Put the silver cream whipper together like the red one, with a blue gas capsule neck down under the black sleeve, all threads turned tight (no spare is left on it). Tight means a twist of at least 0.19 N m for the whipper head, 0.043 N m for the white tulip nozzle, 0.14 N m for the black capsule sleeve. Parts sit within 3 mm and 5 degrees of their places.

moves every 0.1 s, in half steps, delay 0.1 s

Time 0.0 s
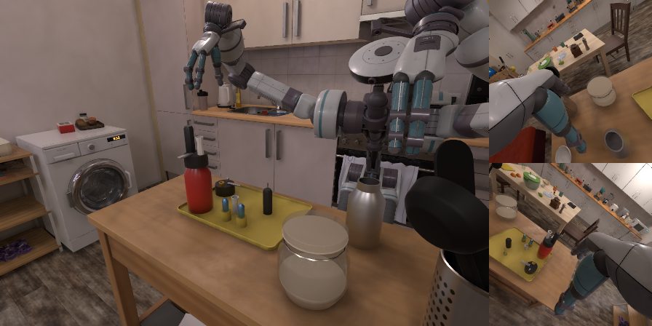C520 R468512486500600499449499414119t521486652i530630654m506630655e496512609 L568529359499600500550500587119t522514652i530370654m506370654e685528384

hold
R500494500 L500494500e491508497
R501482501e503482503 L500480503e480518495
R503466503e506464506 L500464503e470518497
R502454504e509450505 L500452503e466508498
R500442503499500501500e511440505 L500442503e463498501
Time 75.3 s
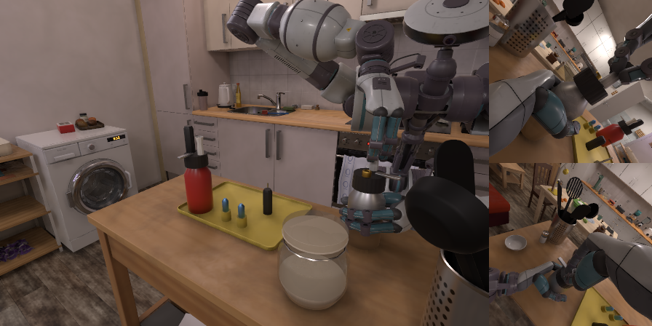C520 R572546384500600500462500408001t522547653i530564653m505573654e505465494 L559581383407508535535499594044t522478652i530411654m506418653e723624382

R497502494500602503500t498510497i500498500
R493502493501608501500e589422386
R494500494501612501500e556474374
R496502496501606501500e514528372
R494502497503582503500e507528405
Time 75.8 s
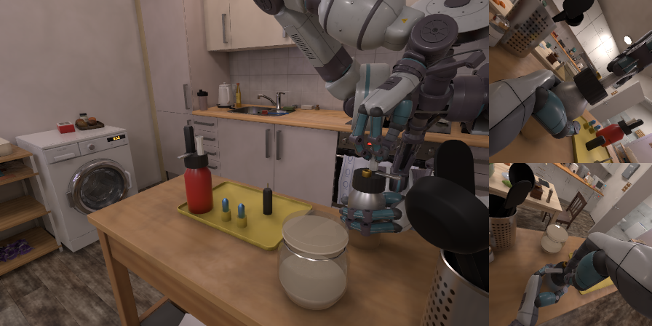C520 R572546383500600498403500478002t522546653i530564654m505573655e522447467 L559581383407507535535500594044t522478652i530411654m506418653e723625382

R494502500504554501500
R499500501503528500500
hold
hold
Rm501494497
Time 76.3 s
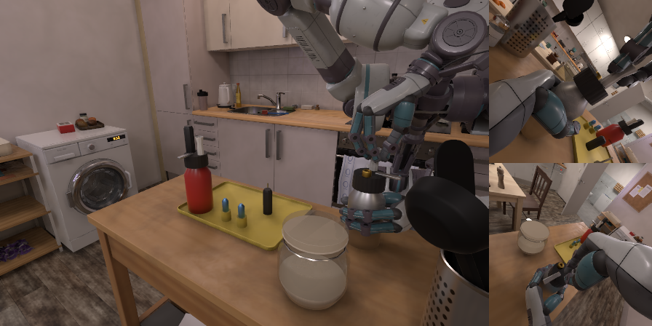C520 R571546383499600499401499512001t521546653i530563654m505573655e525450454 L559581383407508535535500594044t522479652i530411654m506418653e723625382

Rt500505499i500499500m501497499
R500502500501498499500t500499500i500501500m500500501
Rm500501500
R499502501501496499500
R499502501501496499500t500501499i500502500m500502499
R499502501501492499500t500500499i500503500m500502500
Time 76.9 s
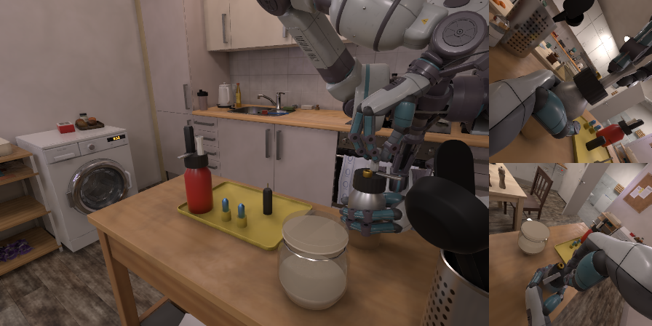C520 R571546382499600499401499511005t521543654i530564653m505574655e525450454 L559581383407508535535500594044t522479652i530411654m506418653e723625382

R501502501501478499500t500496499i500508500m500505500
R501500501501460499500t499492500i500514501m500508500e472518526
R501500501501432499500t499489500i500513501m500507500
R503502503500408497500t500494500i500509501m500504500
R503502506499394499500t500498500m501500500e411576597
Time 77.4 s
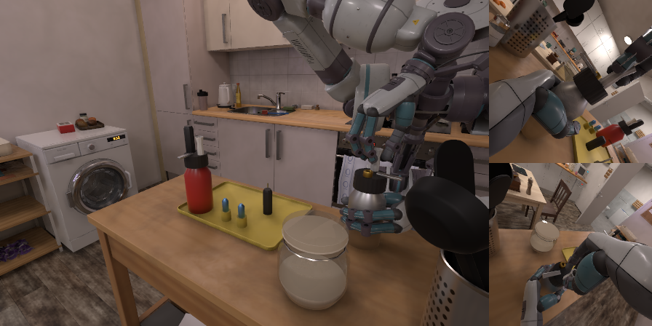C520 R571547383499600500402499481023t521536653i530577654m505582655e519453460 L559581383407507535535500594044t522479652i530411654m506418653e723625382

R503500506499392499500t500501500m500498500
R502500504500396497500i500501500
R502500504498402496500m500499500
R500500503498408496500e434614589
R499502504498414496500
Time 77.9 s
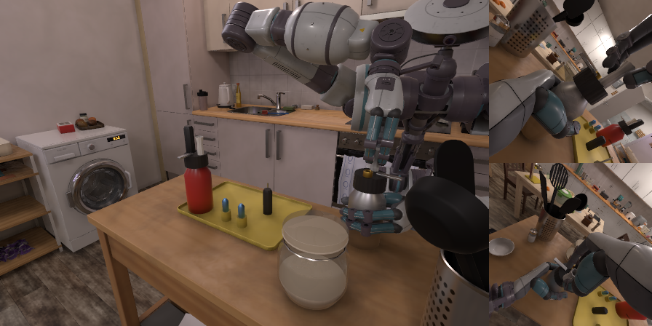C520 R572547384499600501457500410027t521534653i530581654m506581655e499475485 L559581383407508535535500594044t522479652i530411654m506418653e723625382

R499502501498418496500
R499500501498420496500
R499500501500422497500e481560526
R497500500500422497500
R496500499500424497500
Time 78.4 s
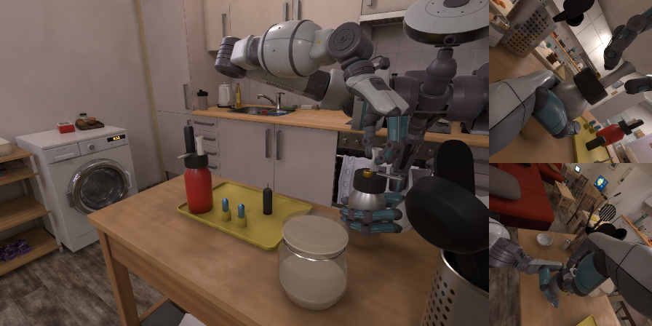C520 R572547385499600499530500405027t521534653i530581654m506581655e490495498 L559581383407508535535500594044t522479652i530411654m506418653e723624382

R496498499501424496500
R497500500503422497500
R497500500501418499500e499506449
R496500499501414499500
R496500499503410497500
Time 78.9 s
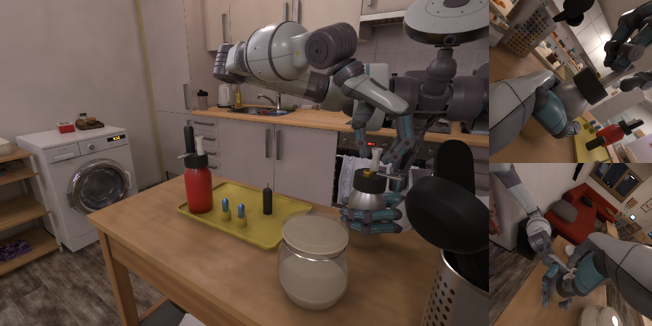C520 R571547386499600499585500447027t521534653i530581654m506581655e489500492 L559581383407507535535500594044t522479652i530411654m506418653e723625382

R497500497504402498500
R497500497503392500500e518486388
R497500494503386500500
R497500494503386500500
R497500494503386500500
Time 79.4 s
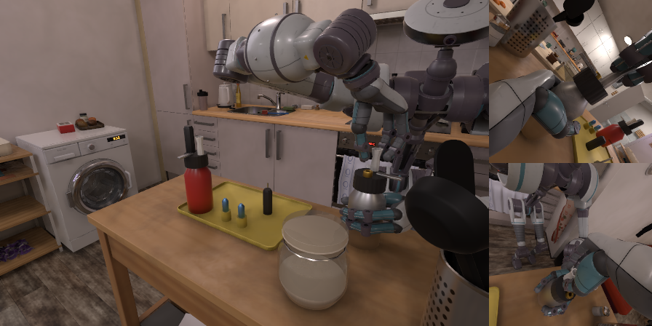C520 R570547386500600498594501535027t521534653i530581654m506581655e492497468 L559581383407507535535500594044t522479652i530411654m506418653e723625382

R498500496503386503500e541488390
R500500494503388503500
R501500493503390503500e545470421
R500500494503408503500e542454447
R503498497503436503500e536448471
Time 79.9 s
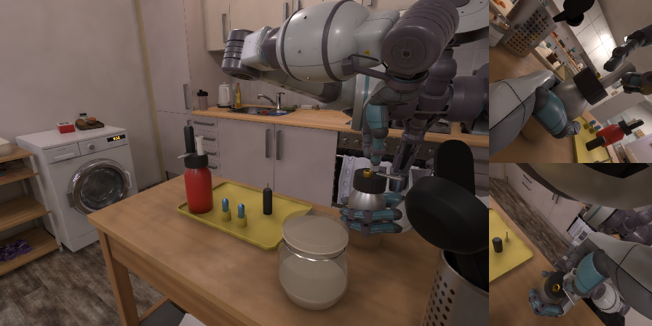C520 R569547384501600498519501598027t521534653i530581654m506581655e501493444 L559581383407507535535500594044t522479652i530411654m506418653e723625382

R501498499501464501500e524462487
hold
hold
Rm500499500
Rt500504500i500496500m500495500
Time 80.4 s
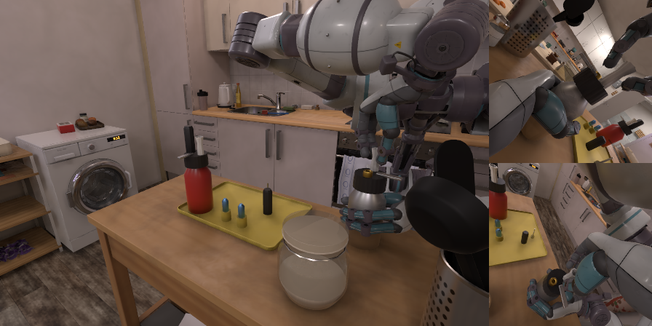C520 R570547384500600500488500599027t521534653i530581654m506581655e506486440 L559581383407507535535500594044t522479652i530411654m506418653e723625382

Rm500495500
Rt500504500i500495500m500495500
Rt500504500i500495500m500495500
Ri500495500m500495500
Rt500504500i500495500m500494500
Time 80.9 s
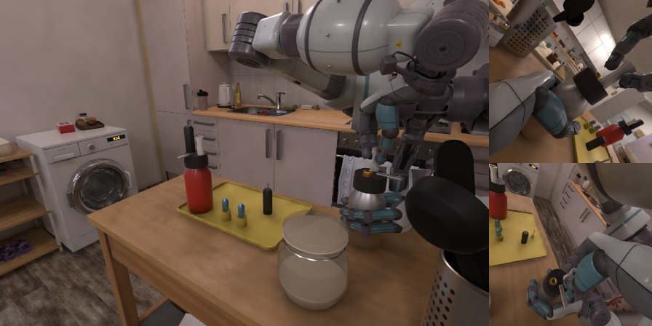C520 R570547384500600500488500599014t521540653i530575655m506574655e506486440 L559581383407507535535500594044t522479652i530411654m506418653e723625382

Rt500504500i500495500m500494500
Rt500504500i500495500m500500499
Rt500499500i500495500
Ri500495500
Rt500505499i500498499m500495499
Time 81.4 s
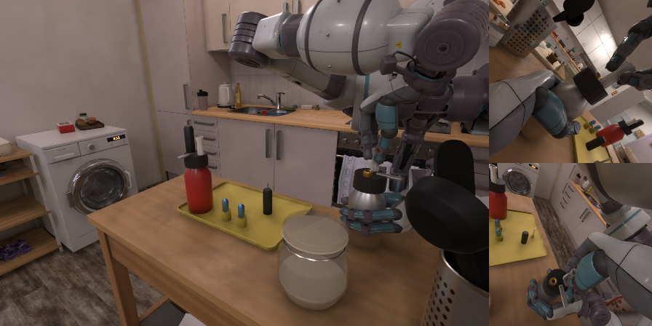C520 R570547384500600500488500599008t521542653i530568655m506572655e506486440 L559581383407507535535500594044t522479652i530411654m506418653e723625382

Rt501511497i499495497m500493499
hold
Rt501510497i500495498
R499500499500512500500i500495498
R500500500500532500500t500509497m501495497
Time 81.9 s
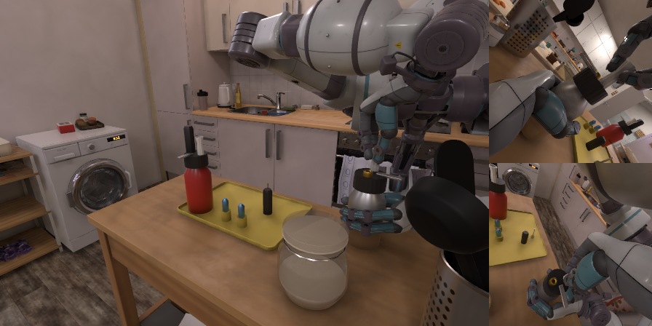C520 R570547384500600500489500599004t522544653i530567654m505570655e506486440 L559581383407507535535500594044t522479652i530411654m506418653e723625382

R499500501500562500500m501494497
R499500501499590501500
R499500504500608500500t500511497
R500500503499614499500t500512497i500494498m500493498
R500500503499616499500t500514496i500493497m500492497
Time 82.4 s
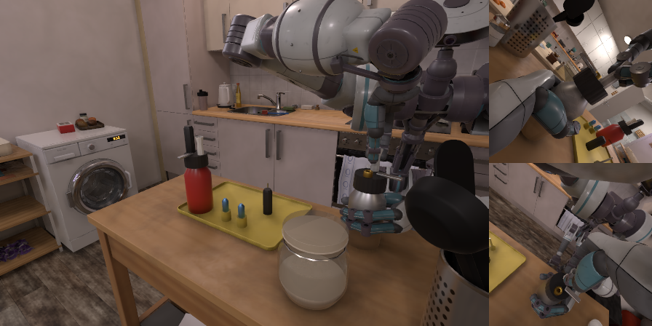C520 R570547385499600500557501582003t522544653i530566654m506570655e502485450 L559581383407507535535499594044t522478652i530411654m506418653e723625382

R501500501499616499500e459524610
R503500500499616499500
R503500500499616499500t499513496i499494498
R503500500496608499500
R501500499496598499500
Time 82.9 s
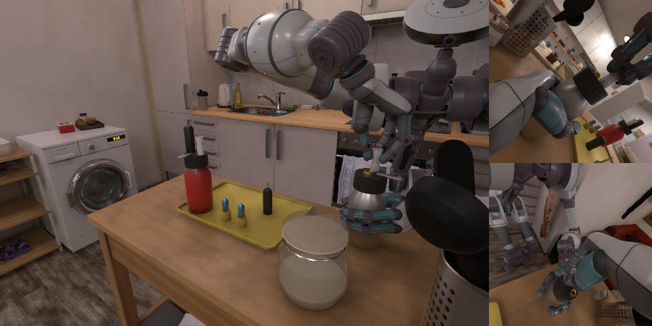C520 R570547385498600501600502502002t523545653i530565653m505570655e493489477 L559581383407508535536499593044t522478652i530411654m506418653e723624382

R500500497496590499500
R501500496497584500500
R501500496497578500500e504492554
R500502497497574500500
R500502497497572500500
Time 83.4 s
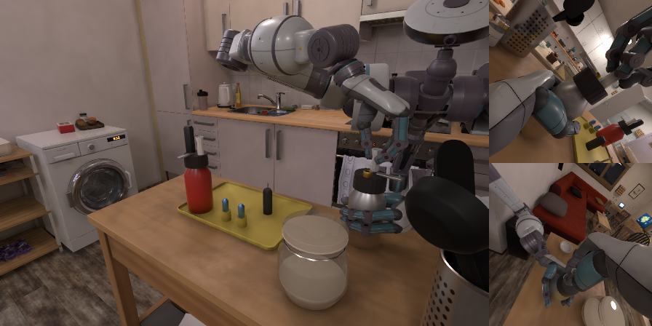C520 R571547385500600500565501424002t523545653i530566654m505570655e492489497 L559581383407507536536499593044t522478652i530411654m506418653e723624382

R500502497499572501500
R498502496500570500500
R498502496500570500500t498513495m501492496e534434493
R498502496499572501500
R498502496500576503500
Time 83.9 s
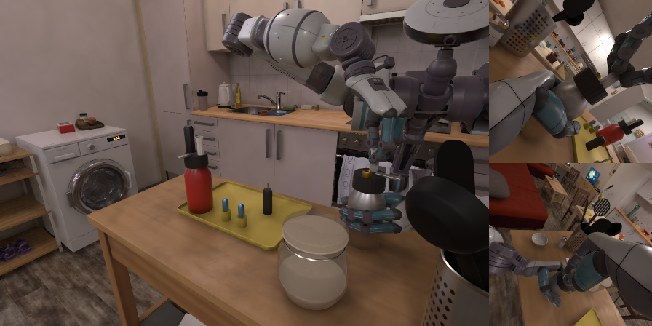C520 R572547384500600500507500400002t522545653i530565654m505569654e499476501 L559581383407508536536499593044t522478652i530411654m506418653e723624382

R498502496501580501500e561404450
R498502496501584501500e555424431
R497502494499588501500i499496499e540452408
R496502496500598503500e555442392
R494502494501606501500
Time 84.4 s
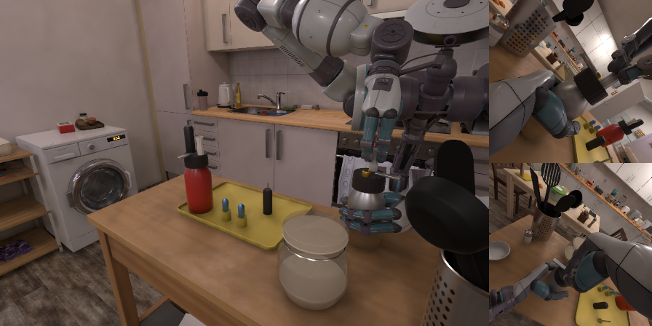C520 R571547384500600499436500423002t520544653i530564653m505570654e511456487 L559581383407508535535500594044t522478652i530411654m506418653e723625382

R498502496501610501500e569454381
R500502497501610501500t502515496i500499500m501490496e522514372
R494502497501590501500e504530397
R491500497503564500500t506515496i500502500m501488495
R499500501503534500500
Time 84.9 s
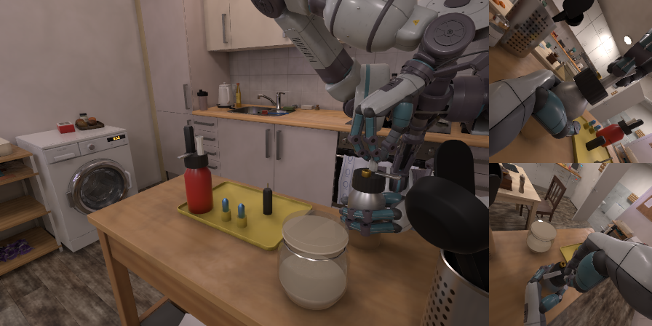C520 R570547383500600499400500501002t516544652i529561653m506572655e522451458 L559581383407508535535500594044t522479652i530411654m506418653e723625382

R501500501503514500500
hold
R496500499t507515495m501488494
Rt505513496m501490495
Rt502505499m500496498
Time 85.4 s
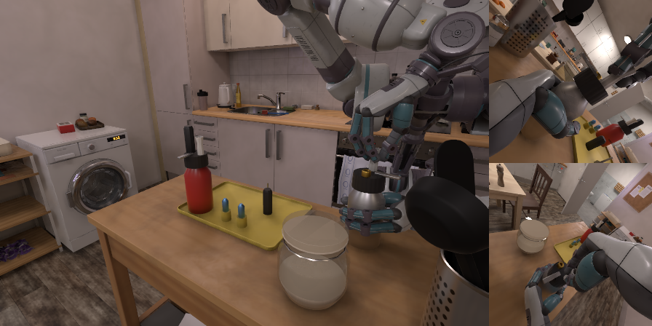C520 R570547383500600500401500512002t519545652i530562652m506571655e525449454 L559581383407508535535500594044t522478652i530411654m506418653e723624382

R500500500t499499500i500501500m499500500
R500500500500498500500m500501500
Rt499499500i500502500
Rm501501500
R497500500500498497500t500498500i500504501m500502500
R497500500500496497500t501495499i500511501m500507499
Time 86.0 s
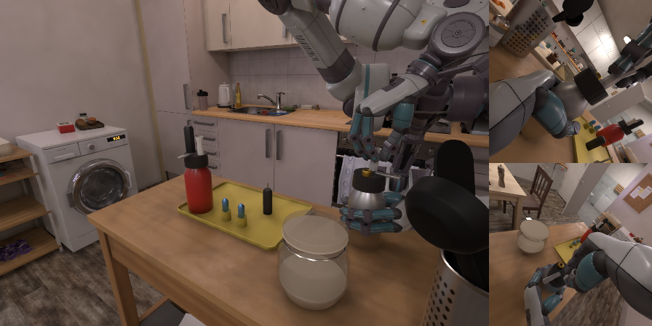C520 R571547383499600500401499511006t518542653i530563652m506573656e525449454 L559581383407508535535500594044t522479652i530411654m506418653e723625382

R499500501499494499500t503490500i500518502m500509499
R500490500500496500500t503487499i500520501m500510499e494502506
R500476500t503489500i500513501m500507500e496500510
R496464499500492500500t501496500
R489456500500482500500t500501501
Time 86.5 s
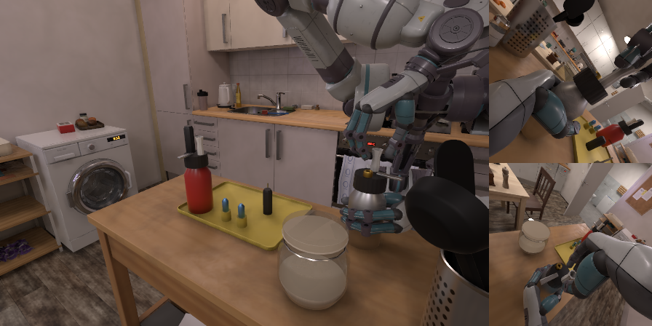C520 R570544383500600500400500508036t521528652i530585654m506585654e524450456 L559581383407507535535499594044t522478652i530411654m506418653e723625382

R462464508501462499500
R431482515501444499500e426548607
R410496519499438499500
R404502520499442499500t500501500
R406506518500444500500
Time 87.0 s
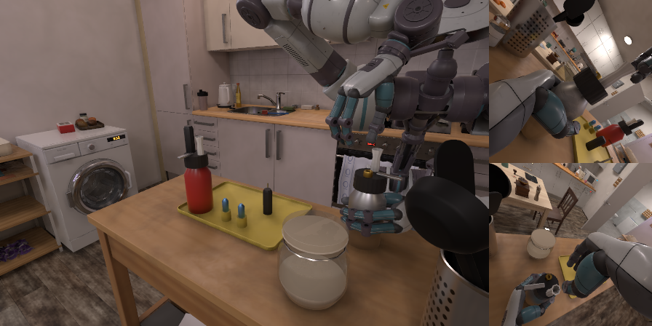C520 R558537386500600500404500472037t521529653i530586654m506586655e511458478 L559581383407507535535499594044t522478652i530411654m506418653e723625382

R407510517500448500500
R406512518499450499500
R406514518497450500500
R404520520499448501500
R403524518500448500500
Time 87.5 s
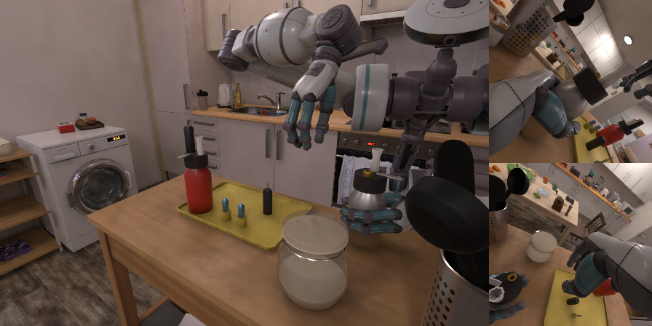C520 R533539391500600500428500431036t521530653i530586654m506586655e492492508 L559581383407508535535499594044t522478652i530411654m506418653e723625382

R397532518500444500500
R393544520500440500500
R396562520500438500500
R406580518500438500500
R430592513499446501500
